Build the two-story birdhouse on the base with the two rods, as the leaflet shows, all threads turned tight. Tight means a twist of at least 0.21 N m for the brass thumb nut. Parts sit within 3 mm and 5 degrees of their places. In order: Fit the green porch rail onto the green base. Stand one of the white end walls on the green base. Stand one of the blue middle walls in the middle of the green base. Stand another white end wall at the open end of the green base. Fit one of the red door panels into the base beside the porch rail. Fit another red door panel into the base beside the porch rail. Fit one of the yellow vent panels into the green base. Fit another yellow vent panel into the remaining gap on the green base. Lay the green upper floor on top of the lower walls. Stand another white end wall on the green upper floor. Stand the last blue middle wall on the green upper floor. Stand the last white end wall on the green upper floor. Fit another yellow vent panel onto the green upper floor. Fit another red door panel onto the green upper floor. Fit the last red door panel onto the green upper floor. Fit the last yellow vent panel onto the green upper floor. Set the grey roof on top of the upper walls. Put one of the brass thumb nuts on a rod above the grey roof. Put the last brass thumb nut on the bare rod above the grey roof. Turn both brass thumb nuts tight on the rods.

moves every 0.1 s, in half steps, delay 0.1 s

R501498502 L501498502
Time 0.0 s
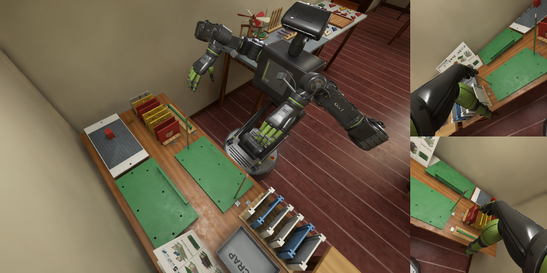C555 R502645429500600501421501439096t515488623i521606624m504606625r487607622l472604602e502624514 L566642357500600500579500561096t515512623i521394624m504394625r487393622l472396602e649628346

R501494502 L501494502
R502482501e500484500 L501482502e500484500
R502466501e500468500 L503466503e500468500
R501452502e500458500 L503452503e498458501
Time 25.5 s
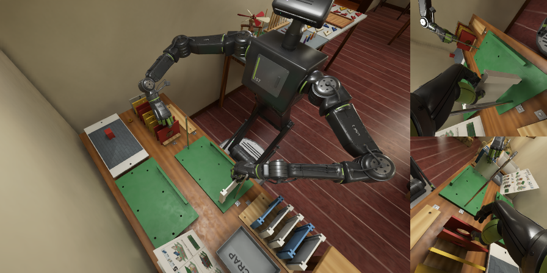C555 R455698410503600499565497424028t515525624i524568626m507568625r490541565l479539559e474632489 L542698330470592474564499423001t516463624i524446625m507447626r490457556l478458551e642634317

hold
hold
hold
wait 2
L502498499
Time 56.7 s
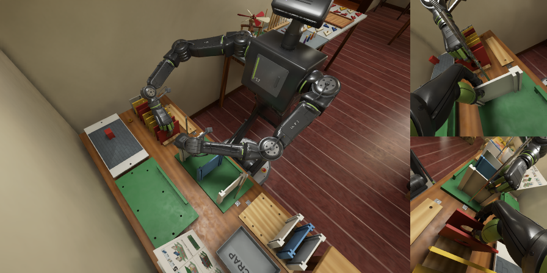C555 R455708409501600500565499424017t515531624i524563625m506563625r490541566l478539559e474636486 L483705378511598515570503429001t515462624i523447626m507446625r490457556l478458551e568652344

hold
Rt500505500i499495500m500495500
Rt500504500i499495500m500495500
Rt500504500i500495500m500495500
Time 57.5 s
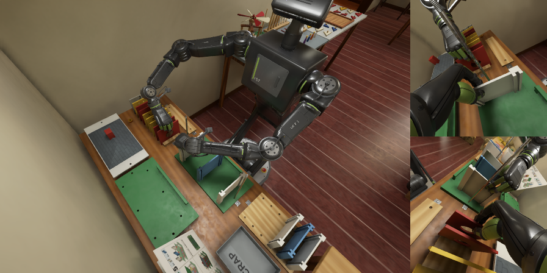C555 R455708409501600500565499424003t515536625i524554626m506555626r490541566l478539559e474636486 L483705378511598515570503429001t515462624i523447626m507446625r490457556l478458551e568652344

Rt502516494i498494497m500493496
Rl501501497
Ri498492497m499492496r500500497l501500497
hold
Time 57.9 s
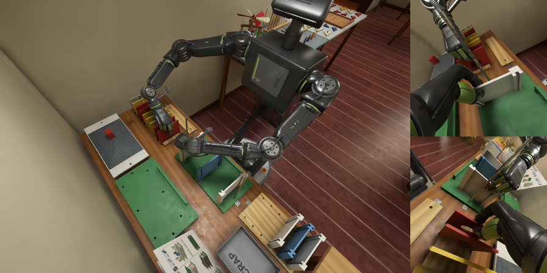C555 R455708409501600500565499424001t515538624i523555625m507555625r490541563l479539557e474636486 L483705378511598515570503429001t515462624i523447626m507446625r490457556l478458551e568652344

Rr500500497l500500498
hold
Rr499500497l500500498
hold
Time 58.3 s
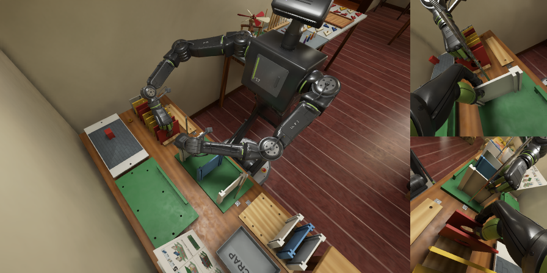C555 R455708409502600500565499424001t515538624i523554625m506554625r491541560l479539554e474636486 L483705378511598515570503429001t515462624i523447626m507446625r490457556l478458551e568652344

R504496499r500501498l500501498
hold
R504496499
R504496499t501515495r499501499l500501499
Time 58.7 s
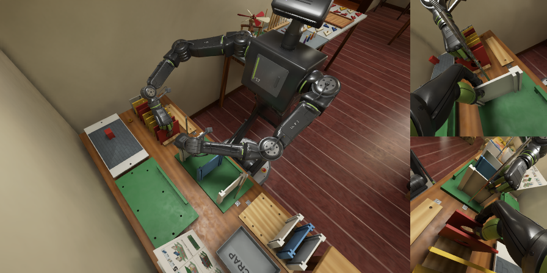C555 R455708409502600500565499424001t515538624i523554625m506554625r490541557l479540552e474636486 L483705378511598515570503429001t515462624i523447626m507446625r490457556l478458551e568652344

R504496499
hold
Rr500501499l500501499
hold
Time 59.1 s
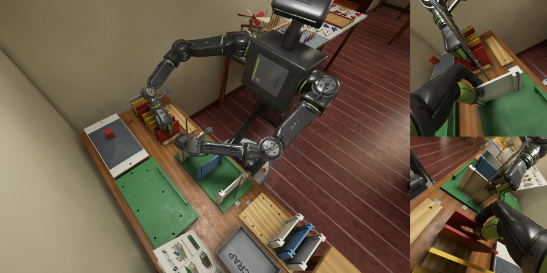C555 R455708409501600500565499424001t515538624i523554625m506554625r490542557l478541551e474636486 L483705378511598515570503429001t515462624i523447626m507446625r490457556l478458551e568652344

hold
R502480499 Lt502489497i499506498m499505498
R504464501 L504496501t501496499i500502499m500502499
R504448501 L504494501t500501500i500499500m500499500
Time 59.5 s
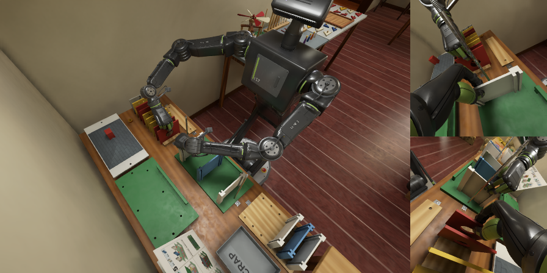C555 R455707409502600500565499424001t515538624i523554625m506554625r490543556l478542551e474636486 L483705378511598515570503429001t515462624i524447626m506446625r490457556l478458551e568652344

R504442499 L504492499t500503500i500497500m500497500
R503448497500502500500 L504480499t500504500i500495500m500495500
R505456488500506500500 L504466499t500509500i499489500m500491500r500502503l501502502
R509452464502514501500e493472483 L504458499t500505500i500491500m500493500r500502506l501502506
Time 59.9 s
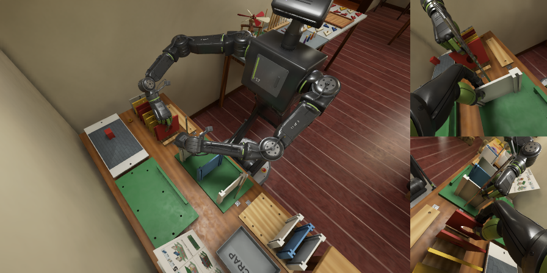C555 R455696409501600500565499424001t515538624i523554625m506554625r490543556l478542551e473631488 L483703378511598515570503429007t515466625i524444626m506443625r490457556l478458551e568651343

R517442438505524505500e492466469 L505458497r500502506l500501504
R523432415506534507500e494466460 L516464481501496502500i500499500r500500503l500501503
R528428404506540507500e494460448 L529470461499490502500r500500502l500500502
R536430402508542506500 L547470436498486501500r500500502
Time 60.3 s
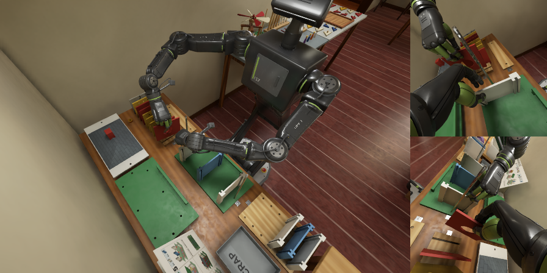C555 R458682394498600504547504412001t515538624i523554625m506554625r490543556l478542551e472625483 L485694376510598515572504430020t515471625i524435626m506436625r490460562l478461556e570648339

R543434404510542506500 L562468415498482501500r500500502l501500502
R553438410509542504500e506442422 L570466405499478502500i500500499r500500502
R565446417511542503500 L572464405497478503500r500500502l500500502e586486442
R579460430511540503500 L572464405496476501500r500500502e586476450
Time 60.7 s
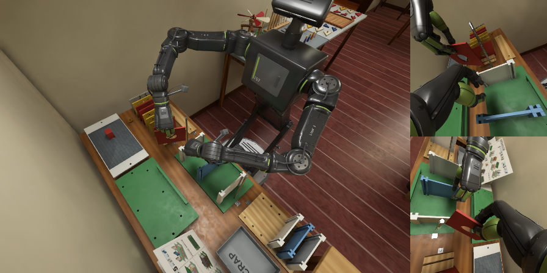C555 R467669374497599512518513403001t515538624i523554625m506554625r490543556l478542551e472613469 L498688357506599515581504442020t515471625i523436625m506436625r490460565l479461558e585646327

R589470437511538501500 L570462403496476501500l500500501e585472461
R599490443513538501500 L570470405496474499500
R606500445515540500500 L571470407496470499500
R610510446514546498500 L575468408496466499500
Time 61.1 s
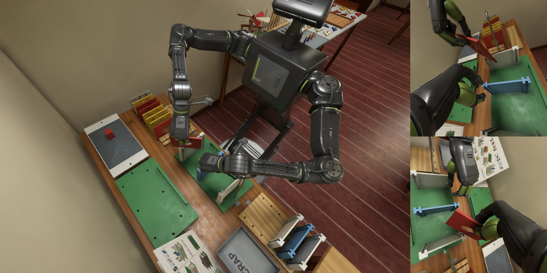C555 R487665361500597523490522403001t515538624i523554625m506554625r490543556l478542551e477602452 L513681336502599512591503458020t515471625i523435625m506436625r490460566l478461560e605641317

R610514446516552498500 L577468409494464500500
R609510451515556496500e574484396 L578470413494464500500
R606504454515558494500 L579470415494462500500
R596498462513554493500e566520421 L579468415494462500500e580468504
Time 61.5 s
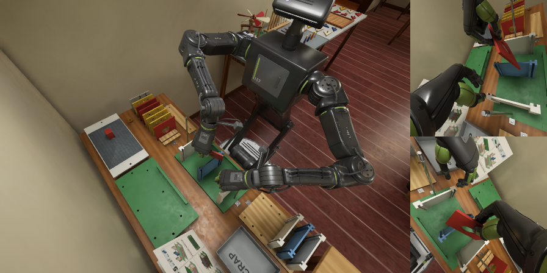C555 R508667350511595531459532415001t515538624i523554625m506554625r490543556l478542551e490597430 L527675317500600509598502481020t515471625i523435625m506436625r490460566l478461560e625636315

R582496472511548493500e550544437 L580468419493464498500e574468507
R558498483507538494500e537546453 L582468420493462498500e570470515
R538500488505526495500e527536468 L582466425495460497500
R521502494503514497500e516526483 L577468430495458497500
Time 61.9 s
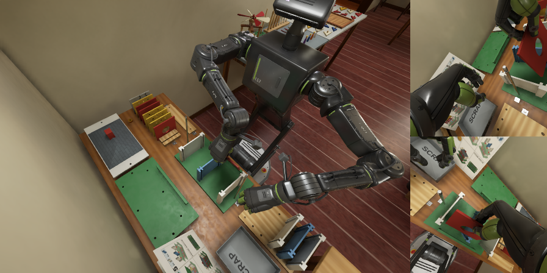C555 R527667343526591532434541437001t515538624i523554625m506554625r490543556l478542551e501603416 L545669298498600504600502510020t515471625i523435625m506436625r490460566l478461560e643629316

R510502499e508520492 L567472441495460497500
R503500503500502500500e503516495 L553478457497468497500
R501500504e501514498 L536482472497478497500
L521490484497488497500
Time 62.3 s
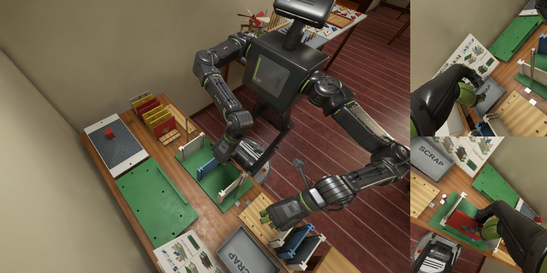C555 R530668342530590531430543443001t515538624i523554625m506554625r490543556l478542551e503608414 L561663284499600501592501540020t515471625i523435625m506436625r490460566l478461560e653624320

L509494496499494498500
hold
L501498502
Ri499493497m500493497
hold
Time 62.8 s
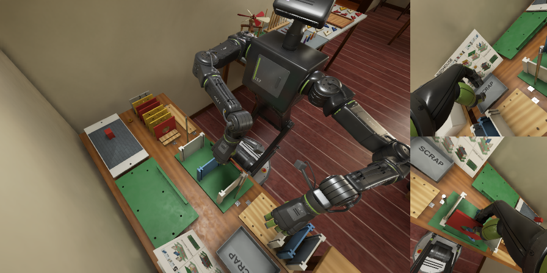C555 R530668342530590531430543443001t515538624i523554625m506554625r490543556l478542551e503609414 L563662282500600501590500544020t515471625i523435625m506436625r490460566l478461560e655624320

hold
hold
R499498504 L500496506
R498498507 L498496507
